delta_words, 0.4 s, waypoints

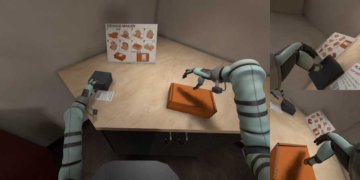R 273 361 377, -13 97 22, -48 -25 84, 63, tips 12 1 105, 17 77 105, 3 77 105. L -226 447 435, 20 50 84, -12 87 -49, 30, tips 12 -18 104, 17 -60 105, 3 -61 105. Base. Head 0 45. Camera 533, 0 74 67, 100 0 0

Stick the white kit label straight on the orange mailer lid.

R near 1t500500500i499500501m501500500 L right 34 away 9 cw 2 open 1t500500500i501500500m500500500 B496518517
